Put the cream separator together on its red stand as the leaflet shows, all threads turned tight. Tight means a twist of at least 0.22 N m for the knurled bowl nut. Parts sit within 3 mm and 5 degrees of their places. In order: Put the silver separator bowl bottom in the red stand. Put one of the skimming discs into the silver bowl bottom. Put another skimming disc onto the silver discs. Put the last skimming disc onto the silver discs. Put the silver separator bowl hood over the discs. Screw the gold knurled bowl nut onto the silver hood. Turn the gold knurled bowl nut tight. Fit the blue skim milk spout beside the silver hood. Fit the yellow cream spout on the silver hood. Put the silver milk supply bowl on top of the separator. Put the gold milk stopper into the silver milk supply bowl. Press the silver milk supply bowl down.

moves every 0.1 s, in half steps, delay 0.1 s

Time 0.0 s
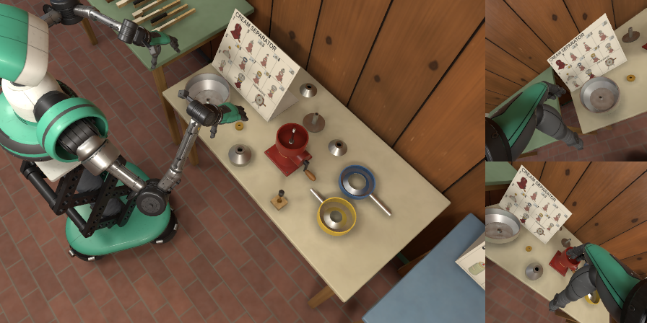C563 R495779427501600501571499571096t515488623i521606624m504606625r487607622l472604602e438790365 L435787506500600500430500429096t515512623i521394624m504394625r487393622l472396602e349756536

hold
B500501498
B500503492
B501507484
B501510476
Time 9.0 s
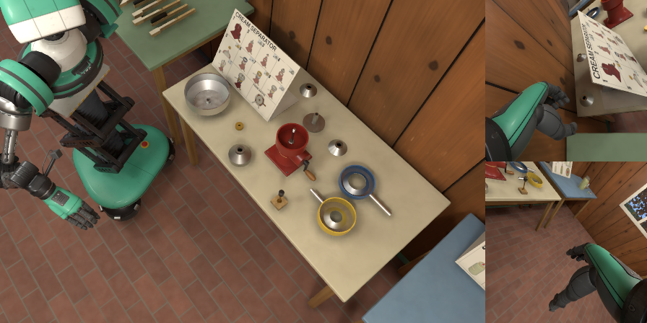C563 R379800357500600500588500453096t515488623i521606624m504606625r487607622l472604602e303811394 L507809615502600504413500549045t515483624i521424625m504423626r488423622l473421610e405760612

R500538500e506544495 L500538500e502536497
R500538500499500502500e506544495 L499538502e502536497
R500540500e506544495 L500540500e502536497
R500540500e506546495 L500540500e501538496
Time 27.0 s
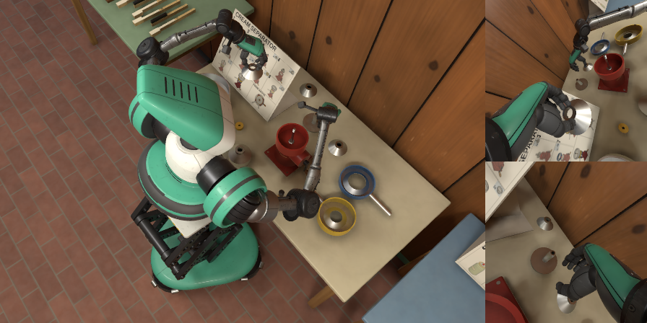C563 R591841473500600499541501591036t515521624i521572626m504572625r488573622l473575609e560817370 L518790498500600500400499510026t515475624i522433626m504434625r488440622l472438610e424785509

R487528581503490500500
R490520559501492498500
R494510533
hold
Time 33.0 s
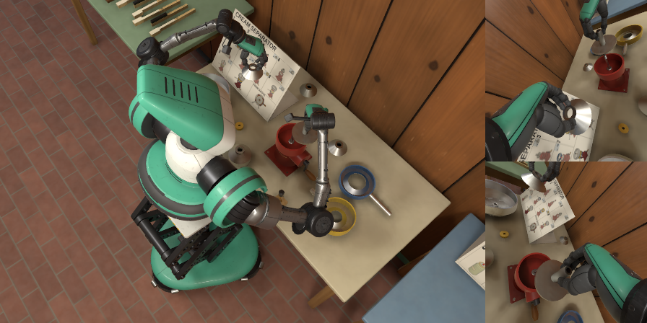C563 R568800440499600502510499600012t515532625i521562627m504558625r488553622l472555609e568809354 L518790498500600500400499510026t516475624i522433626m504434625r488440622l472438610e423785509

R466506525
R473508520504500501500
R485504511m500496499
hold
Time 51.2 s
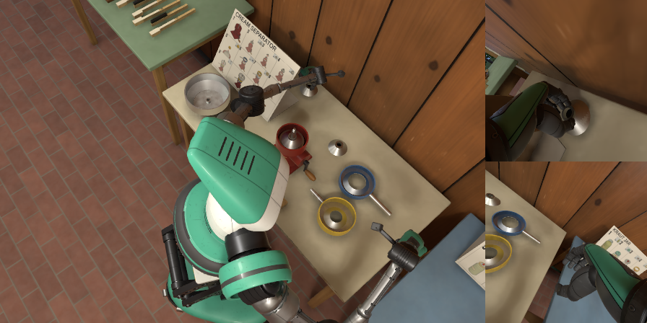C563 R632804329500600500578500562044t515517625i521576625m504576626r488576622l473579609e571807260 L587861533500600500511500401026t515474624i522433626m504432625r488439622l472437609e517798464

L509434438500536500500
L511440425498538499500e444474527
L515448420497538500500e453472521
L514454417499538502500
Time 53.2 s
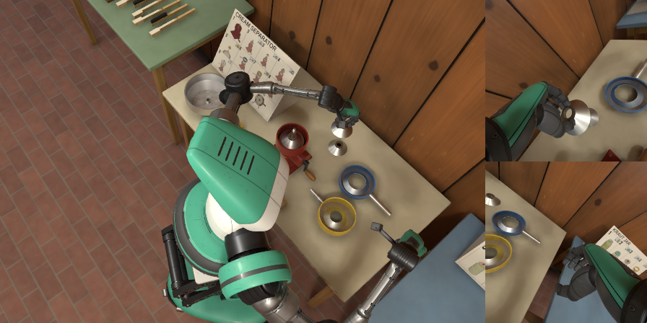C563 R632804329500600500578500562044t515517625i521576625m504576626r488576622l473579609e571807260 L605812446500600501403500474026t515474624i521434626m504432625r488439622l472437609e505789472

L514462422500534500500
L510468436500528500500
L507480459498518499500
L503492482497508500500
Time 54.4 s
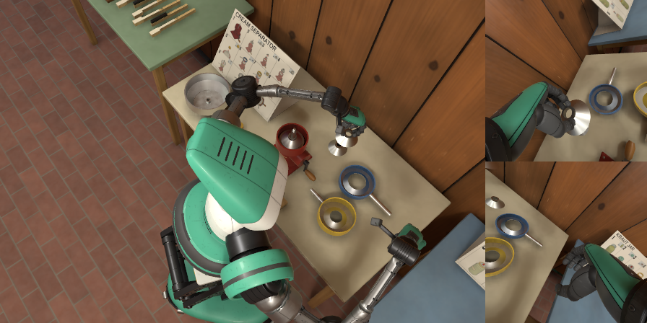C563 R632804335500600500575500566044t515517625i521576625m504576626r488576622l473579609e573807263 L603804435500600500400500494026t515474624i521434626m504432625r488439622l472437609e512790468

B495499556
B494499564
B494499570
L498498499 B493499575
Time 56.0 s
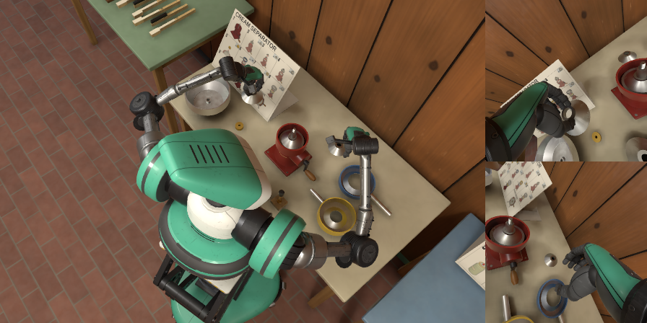C563 R602804419500600500519500598044t515517625i521576625m504576626r488576622l473579609e600807328 L518804480500600500425500434026t515474624i521434626m504432625r488439622l472437609e424790450

hold
L502498497
L515498486
L531496470
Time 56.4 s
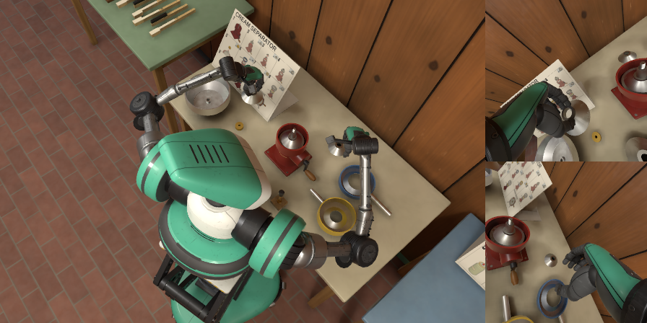C563 R601804419500600500519500598044t515517625i521576625m504576626r488576622l473579609e600807328 L518804480500600500425500434026t515474624i521434626m504432625r488439622l472437609e424790450

L549494454500502500500
L564494440
L572492436500502500500
L574494433
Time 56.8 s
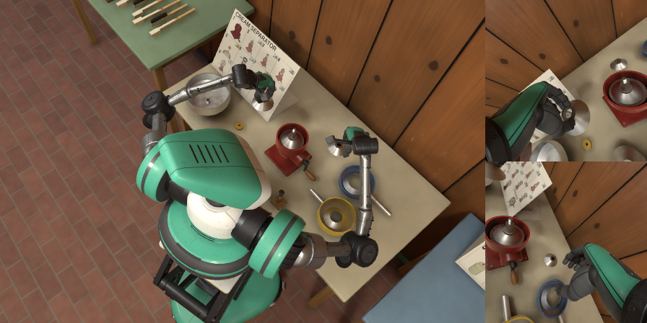C563 R602804419500600500519500598044t515517625i521576625m504576626r488576622l473579609e600807328 L530803470500600500424500435026t515474624i521434626m504432625r488439622l472437609e433791452

L573494431500502500500
L573498431
L572504433501502498500
L569510436t502486496i500512496m500506498e569498490
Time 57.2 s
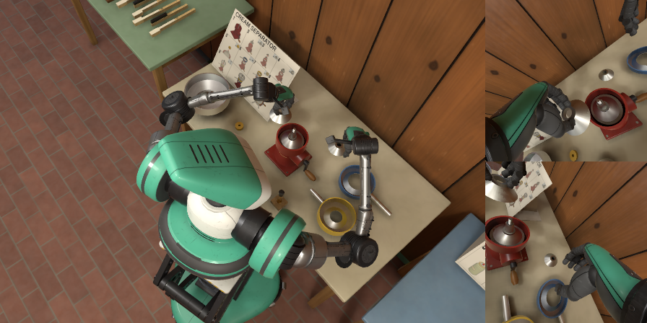C563 R602804419500600500519500598044t515517625i521576625m504576626r488576622l473579609e600807328 L547802455500600499423500436026t515474624i521434626m504432625r488439622l472437609e451792452

L552528451500502500500
L532544469
L515546486
L503534495501502498500
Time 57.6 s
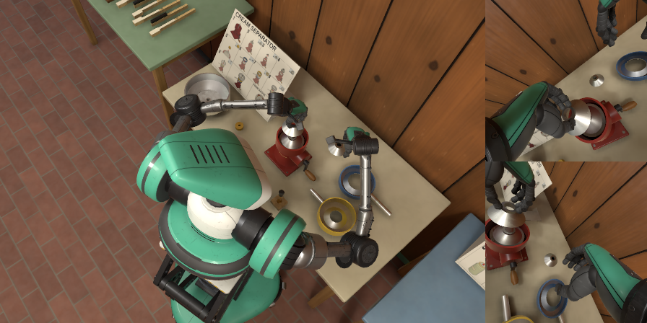C563 R602804419500600500519500598044t515517625i521576625m504576626r488576622l473579609e600807328 L556808447500600500423500437026t515475624i522435625m504433625r488439622l472437609e462794450

L498516499
L498504499
hold
hold
hold
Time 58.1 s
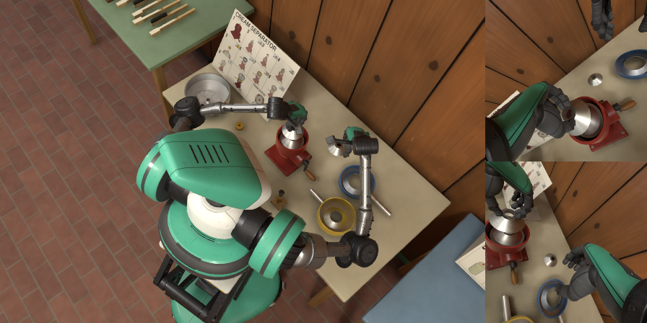C563 R602804419500600500519500598044t515517625i521576625m504576626r488576622l473579609e600807328 L557813446500600500422500437026t515475624i522435625m504433625r488439622l472437609e461796449

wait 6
L503512500t502484496i499510497
L507524497502500501500
L506532499503500500500
L503532500503500500500
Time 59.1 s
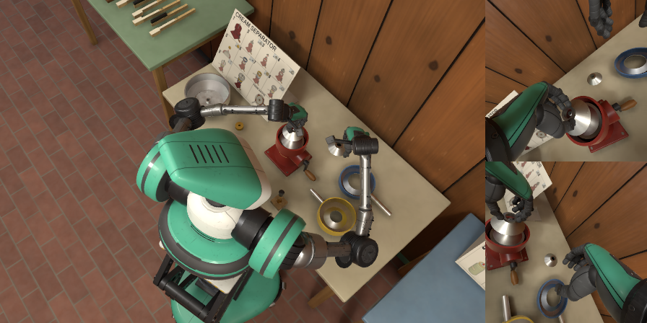C563 R602804419500600500519500598044t515517625i521576625m504576626r488576622l473579609e600807328 L558816446500600501422500437026t515475624i522435625m504433625r488439622l472437609e461797449

L498532499503500500500
L498532499503500500500
L500532500503500500500
L500532500503500500500
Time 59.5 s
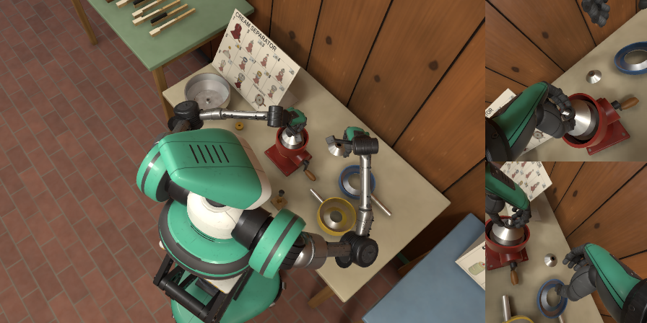C563 R602804419500600500519500598044t515517625i521576625m504576626r488576622l473579609e600807328 L558824446500600503422502437026t515475624i522435625m504433625r488439622l472437609e459800448

L498526499
L500518500
L500508500
hold
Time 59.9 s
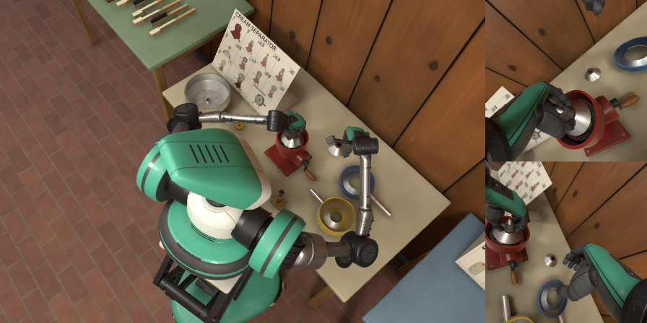C563 R602804419500600500519500598044t515517625i521576625m504576626r488576622l473579609e600807328 L558829446500600504422503437026t515475624i522435625m504433625r488439622l472437609e458803447

hold
Lt502488498i499508498m500503499
Lt501496500i500503500m500501500
Lt500501500i500499500m500499500r500499500l500499500
Li500499500m500499500r500498500l500498500
Lt500501500m500499500
hold
Lt500502500i500498500m500498500r500498500l500498500
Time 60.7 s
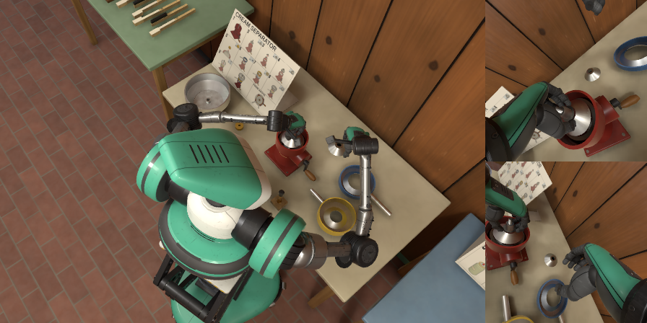C563 R602804419500600500519500598044t515517625i521576625m504576626r488576622l473579609e600807328 L558829446500600504422503437030t515477624i522433626m504431625r488438622l472435609e458803447

Lt500506500i500491500m500494500r500491500l500491500
L500496500t500505500m500494500r500487500l500489500
L500484500t500502500i499495500l501490500
L498468499e507482507
L498448499e510474510
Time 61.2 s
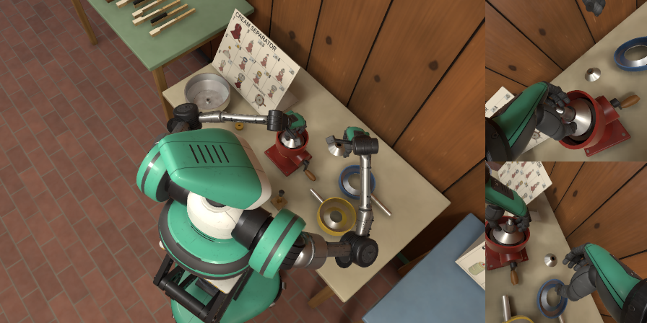C563 R602804419500600500519500598044t515517625i521576625m504576626r488576622l473579609e600807328 L558827446500600504422503437042t515482624i522424626m504425625r488426622l472424610e458802447

R499502502 L497432500e513470509
R504516512500506500500 L484422498500510500500e501468513
R508534523500514500500 L465424497500520500500t500502500i500498500m500498500r500498500l500498500
R512554538500522500500 L437452500500530500500t500506500i500494500m500494500r500494500l500494500
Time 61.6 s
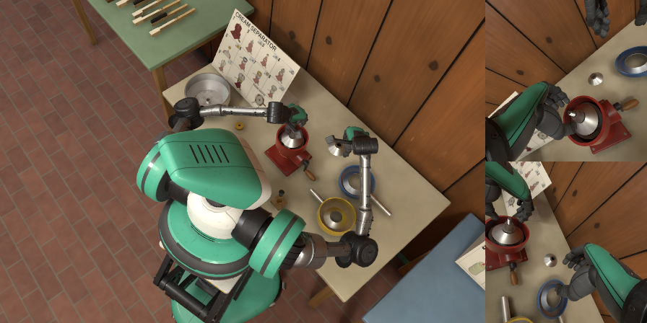C563 R602804420500600500519500598044t515517625i521576625m504576626r488576622l473579609e600807328 L557816446500600504422503438042t515481624i521425626m504425625r488424622l473422610e460796450

R515568552500528500500 L414486501499536502500
R516578558500530500500 L404510501497538500500
R517580559501532498500 L404520501497538500500
R520580558501532498500 L405528499499538502500
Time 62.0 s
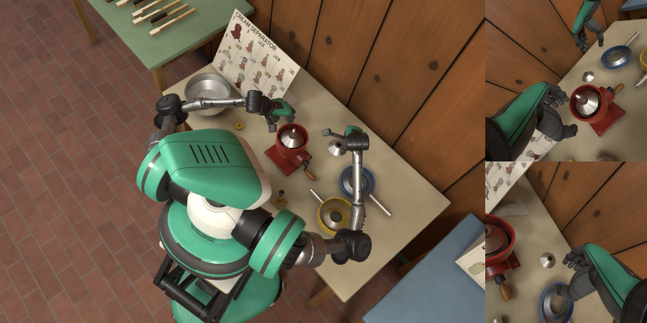C563 R605819430499600499538501592044t515517625i521576625m504576626r488576622l473579609e596812333 L540809445502600504408503461053t515487624i521419626m504419625r487419622l473417610e441795451

R520580558501532498500 L408536499498538503500
R519580557501532498500 L412546499496538502500
R517580559501532498500 L420556500497538500500
R517580559501532498500 L431568500499538502500
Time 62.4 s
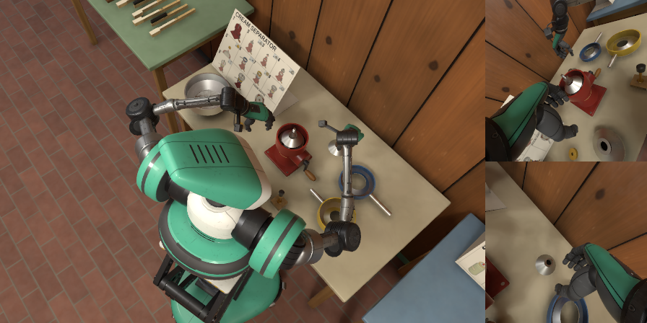C563 R609836443499600500559501581044t515517625i521576625m504576626r488576622l473579609e590816342 L521816445501600502401502488053t515487624i521419626m504419625r487418622l473417610e416794445

R518576554501530498500 L443580501499538502500
R515562545501524498500 L458588500498538503500
R510544534501518498500 L471590499498538503500e486504488
R506524516501510498500 L484578498499532502500
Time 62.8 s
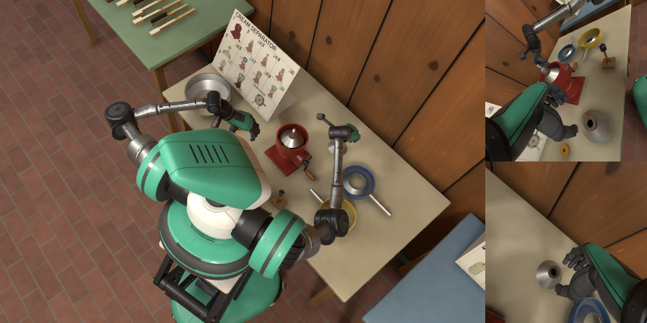C563 R613852454499600500574501567044t515517625i521576625m504576626r488576622l473579609e583817354 L508832444501600501401501517053t515487624i521419626m504419625r487418622l473417610e402790438

R502508504501504498500 L493562500500524500500
L497534498500514500500
L498510499
hold
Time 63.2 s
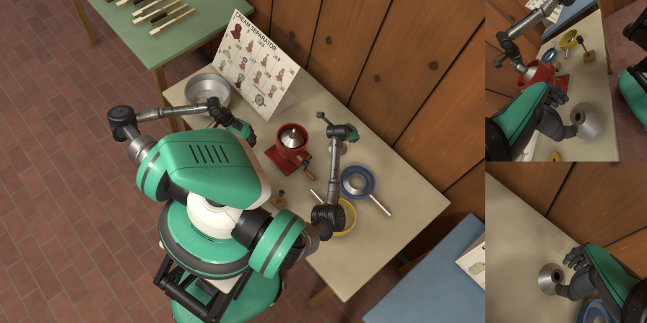C563 R614855457500600500577500563044t515517625i521576625m504576626r488576622l473579609e581816356 L506846444501600500406501535053t515487624i521419626m504419625r487418622l473417610e403793437

hold
R503518500
R504536501t500505500i500497500m500497500r500497500l500498500
R503540500t500511500i500492500m500491500r500491500l500492500
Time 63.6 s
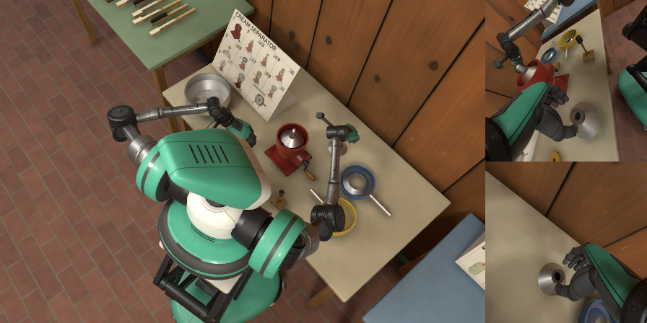C563 R614858457500600500577500563044t515517625i521576625m504576626r488576622l473579609e581816356 L506846444500600500406500535053t515487624i521419626m504419625r487418622l473417610e403793437

R500530500t500514500i500488500m500487500r500488500l500489500
R500518500t500505500i500494500m500495500r500494500l500493500
Rt500505498i499499499m500501499r500497500l500496500
Rt501509497i499498499m501501499
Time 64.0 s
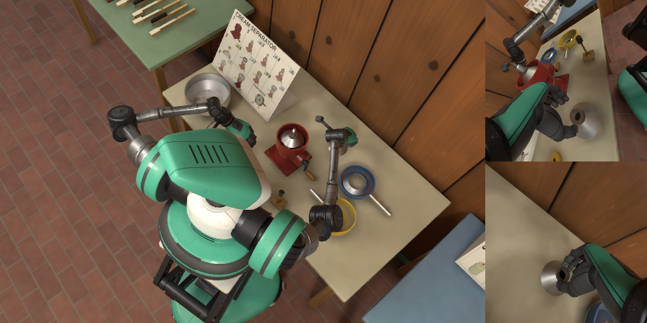C563 R614863457500600500577500563028t515525625i522569626m503567626r488566622l473569609e579817356 L506846444500600500406500535053t515487624i521419626m504419625r487418622l473417610e403793437

Rt501513497i500494499m501497499l500498500
Rm501495499r500497500l500497500
Rt501513497i500492498l500497500
R500500500t501514497i499492498m500494499
R500488500t501516496
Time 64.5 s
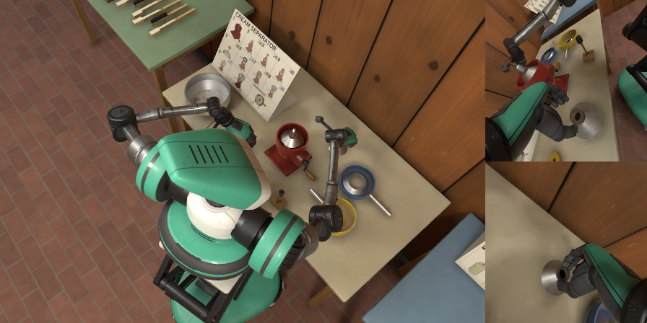C563 R614863457500600500577499563028t515526624i522569626m504569625r487563622l473566609e579817356 L506846444500600500406500535053t515487624i521419626m504419625r487418622l473417610e403793437

R498470499
R494442498500494500500t502517495i500490497
R485420497500488500500
R472406495500484500500e523484492
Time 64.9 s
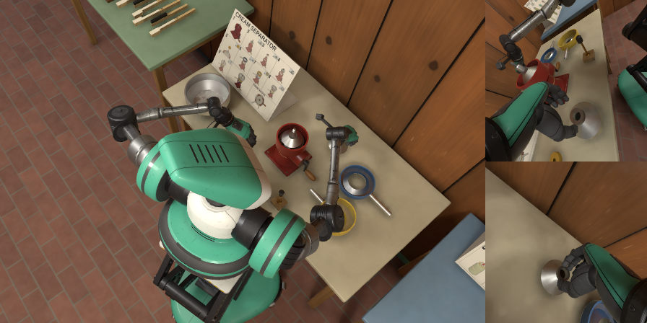C563 R614857457500600500576500564026t515527624i521570626m504568626r488563622l473565609e581817356 L506846444500600500406500535053t515487624i521419626m504419625r487418622l473417610e403793437

R456402493500482500500e522484493
R444402492499480502500 L500500500
R434408490499480502500
R428412488500482500500
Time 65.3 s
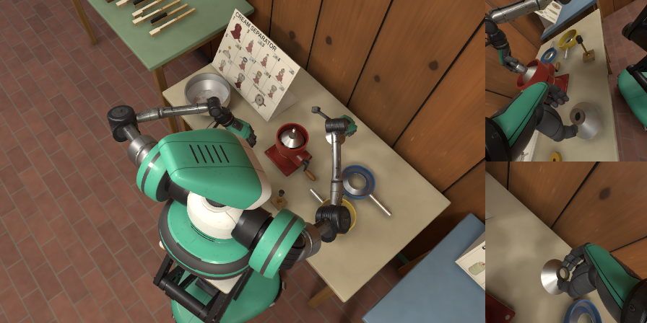C563 R605836455500600501568499574026t515528624i522570625m504568626r488563622l473565609e585814354 L506846444500600500406500535053t515487624i521419626m504419625r487418622l473417610e403793437

R423416488500482500500
R420418488499480502500
R419422487499480502500
R416422487499482502500
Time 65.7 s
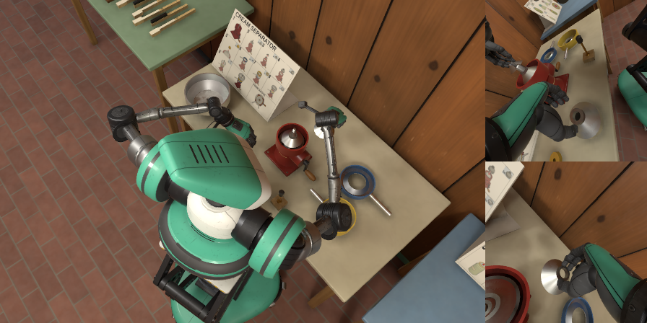C563 R591821453501600501558499581026t515528624i522570625m504568626r488563622l473565609e585812357 L506846444500600500406500535053t515487624i521419626m504419625r487418622l473417610e403793437

R413424488499482502500i499488498m500494498
R409432487500480500500
R407452486500480500500e496476527
R426500490499484502500e508488503
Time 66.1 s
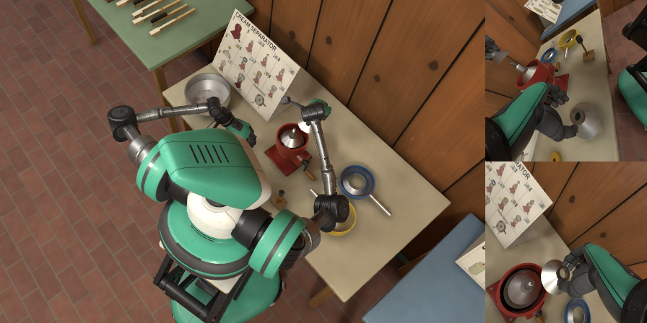C563 R570803449501600501545499589026t515528624i521570626m503568626r488563622l473565609e582808363 L506846444500600500406500535053t515487624i521419626m504419625r487418622l473417610e403793437

R454546492499488502500
R479558495499492502500
R494542498
R500522500
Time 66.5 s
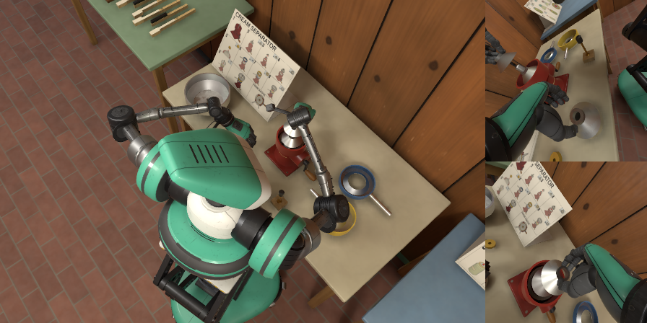C563 R559809447500600500536499593026t515528624i521570626m503568626r488563622l473565609e583809361 L506846444500600500406500535053t515487624i521419626m504419625r487418622l473417610e403794437

hold
hold
hold
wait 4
R497510498501500498500
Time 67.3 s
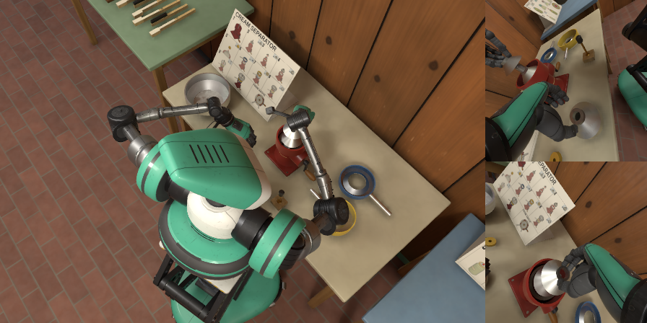C563 R559812447500600500536500593026t515528624i521570626m503568626r488563622l473565609e583811360 L506846444500600500406500535053t515487624i521419626m504419625r487418622l473417610e403793437

R498522496
R498526496501500496500
R500526497
R498528499502500497500
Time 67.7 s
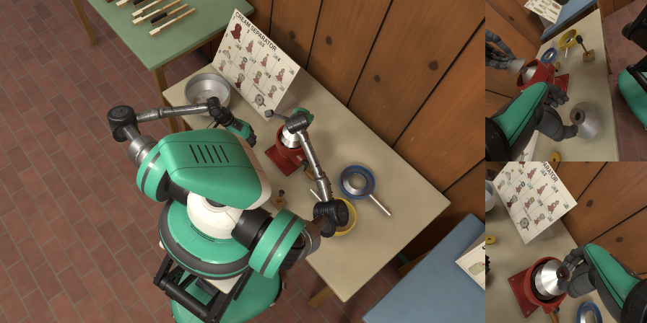C563 R559815447501600501536499593026t515528624i521570626m503568626r488563622l473565609e583813358 L506846444500600500406500535053t515487624i521419626m504419625r487418622l473417610e403794437

R500528500502500497500
R500526500
R498524499500500497500
R498520499501500496500
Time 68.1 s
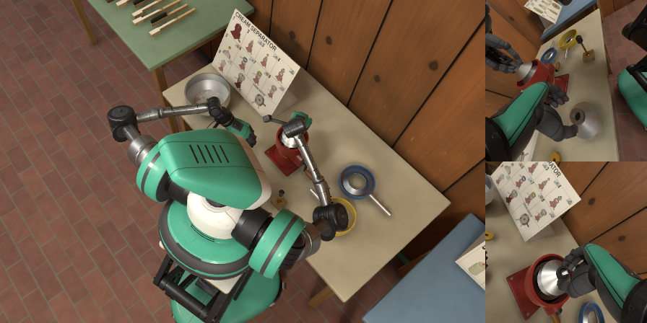C563 R559821447504600502536497593026t515528624i521570626m503568626r488563622l473565609e582815356 L506846444500600500406500535053t515487624i521419626m504419625r487418622l473417610e403794437

R500514500
R500506500
hold
hold
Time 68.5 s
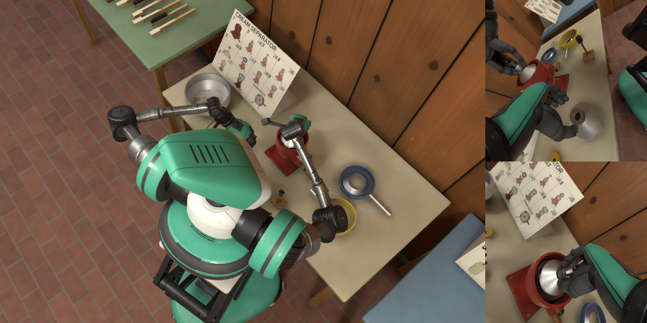C563 R558824447506600502536496593026t515528624i521570626m503568626r488563622l473565609e582816354 L506846444500600500406500535053t515487624i521419626m504419625r487418622l473417610e403793437

Rt502521493i499485495m501492497 L499514502
Rt502517496i499488497m501494498 L497530500
Rt500506499i500496499m500498499 L497536500
Rt500499500i500501500m500501500r500501500l500501500 L497534500t500496500i500503500m500503500r500503500l500501500
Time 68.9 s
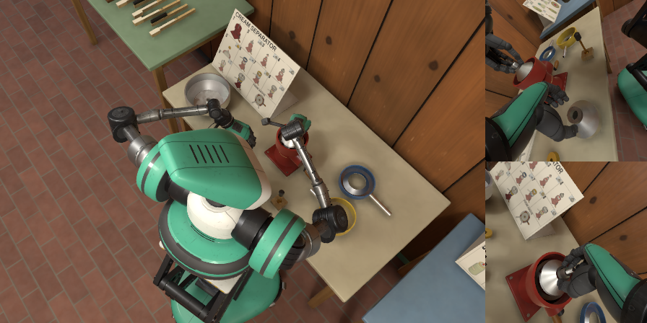C563 R559824447506600502536496593026t515527624i521570626m504568625r488563622l473565609e582816354 L505850444500600500406500535053t515487624i521419626m504419625r487418622l473417610e403794437

Rt500499500i500502500m500502500r500502500l500502500 L500528500t500491500i500508500m500509500r500509500l500507500
Rt500500499i500500501m499500500r500501500l500501500 L500522500t500487500i500512500m500512500r500512500l500510500
Rt500500499i500501500m500501500r500501500l500501500 L500512500t500489500i500513500m500512500r500513500l500510499
R500496500t500497500i500503500m500504500r500504500l500504500 Lt500492500i500507500m500506500r500506500l500510500
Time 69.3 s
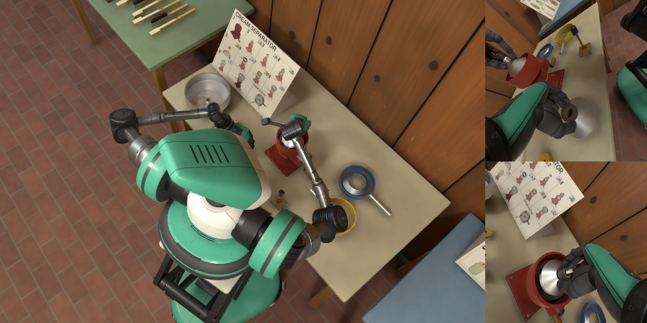C563 R558825447506600502536496593030t515526624i521572626m503569626r487564622l473566609e582816354 L505856444500600500406500535035t515478624i521428626m504429626r487429622l473425610e403796436

Rt500491500i500506499m501507500r500510500l500511500 Lt500497499i500504499m500501499r500504500l500506500
Rt500493501i500504500m500505500r500510500l500511500 L497502500t501487496i499508497m501502498
Ri500501500m500502500r500507500 Lt502478493i499513496m501505497
Rt500499500i500499500 Lt502477493i499514496
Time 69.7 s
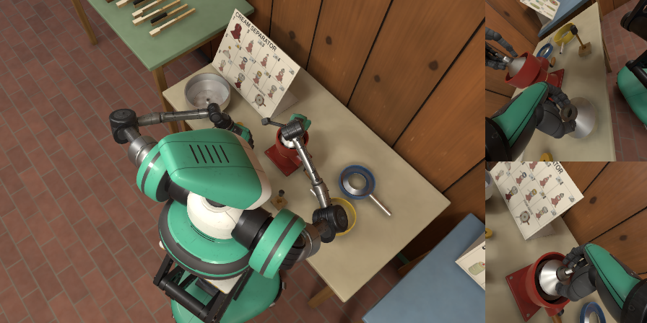C563 R559824447506600502536496593042t515519624i521577626m504575626r487573622l472576610e582816355 L505856444500600500406500535033t515477624i521429626m504429626r487434622l473432609e403797436

Li499516496m500508498r500502500l500502500
hold
R500492500 L500492500
R500482500 L500478500t502478494
R500462500 L502456501500502500500
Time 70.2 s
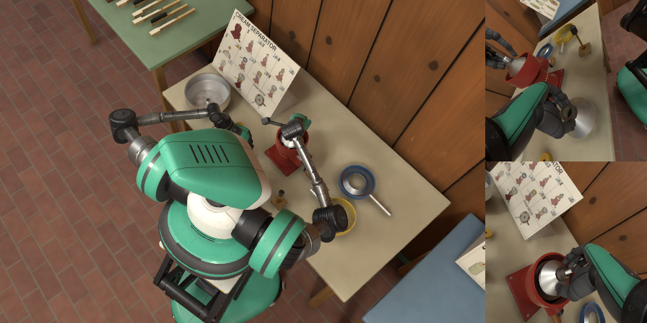C563 R558824447506600502536496593042t515518624i521576626m503576626r487575622l472578609e582816355 L505855444500600500406500535032t515476624i521429626m503429625r488436622l473434609e403796436

R501444498 L500432500
R509440494500494500500 L501410498
R525450488499482502500 L503394500
R543474484496472502500t500506500i500494500m501494500r500494500l500495500 L508390499
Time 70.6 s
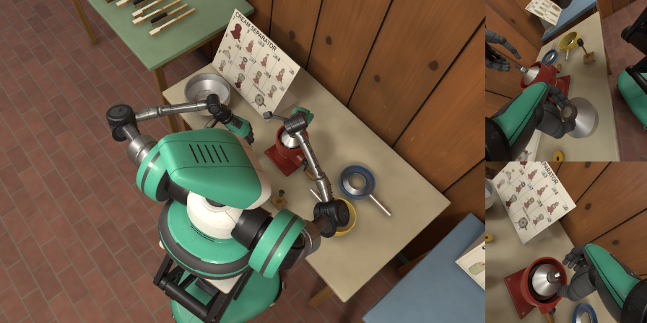C563 R560812446506600502532496595042t515518624i521576626m503576626r487575622l472578609e583812358 L505839444500600500407500536032t515476624i521429626m503430625r488436622l473434609e402792438

R554508479495466504500t500510500l500490500 L518390498
R558534477495464504500t500505500i500494500m500494500r500494500l500494500e532504444 L533394499e547498531
R558544477493464503500t500504500i500494500m500494500r500495500l500495500 L549400500e568502538
R555546478494464501500t500501500i500498500m500499500 L565412502
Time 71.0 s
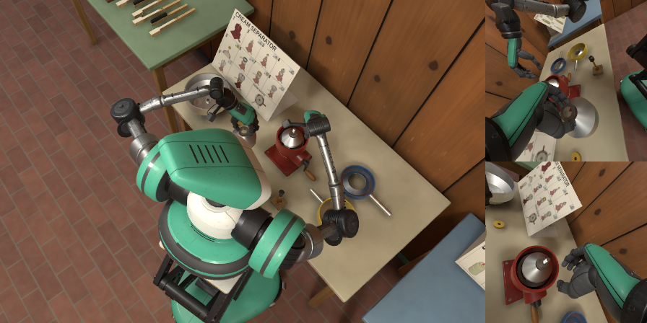C563 R571815442504600499507501600028t515525624i521569626m504569626r487569622l472570609e589811350 L510816444500600500407500536032t515476624i521429626m503430625r488436622l473434609e408790442

R552548478494464501500t501509498i500494498m500498499 L578424501
R552548478494464501500t500502500i500499500m500499500 L590438500
R551548480494464501500t500505499i500495499m500497499 L599450499
R551550480494464501500t499498501i500501501m500499500 L603462499
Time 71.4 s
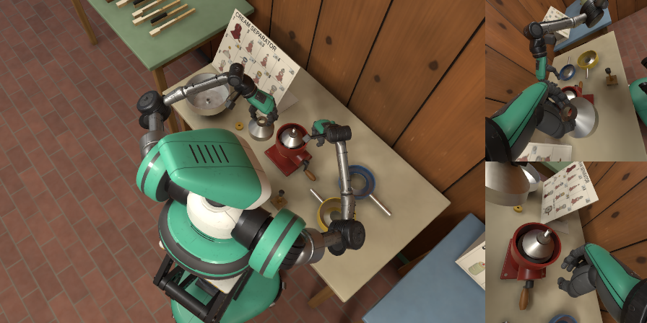C563 R583825437504600495480505598020t516530624i521565625m504566625r487566622l472568609e593812341 L528801445500600500407500536032t515476624i521429626m503430625r488436622l473434609e430790451

R551548480494464501500 L605468500
R551548480496464499500 L604484502
R551548480494464498500 L598506500
R549548478494464498500 L573536500
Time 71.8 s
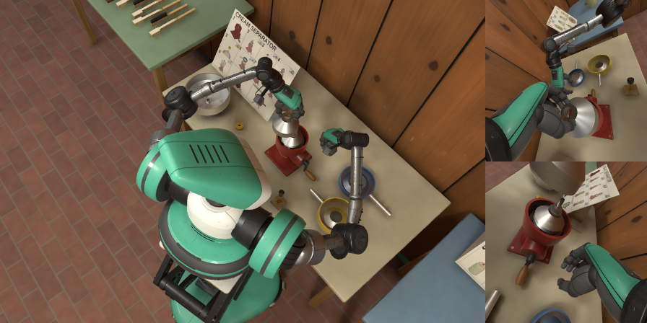C563 R594836433506600492455510589021t515529624i521565626m504565625r487566622l472568609e595811337 L551796446499600499407500536032t515476624i521429626m503430625r488436622l473434609e454787453

R549546478495462497500 L535566503
R548548480495462497500 L506576502
R548548480495464497500 L496558502
R545544481495466497500 L497532500
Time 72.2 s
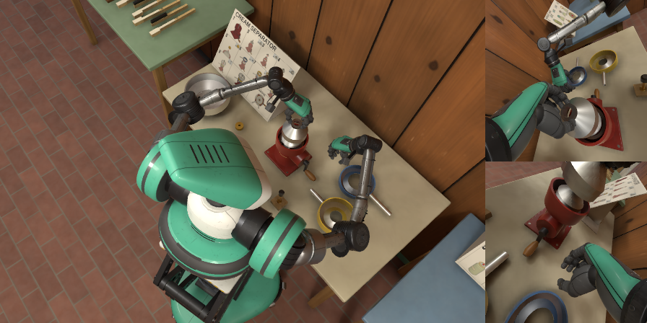C563 R606847429510599490432514572021t515529624i521565626m504565625r487566622l472568609e596809339 L558809446500600500407500536032t515476624i521429626m503430625r488436622l473434609e460791451

R540538482497470498500 L498512499
R529526486498478496500
R512512494
hold
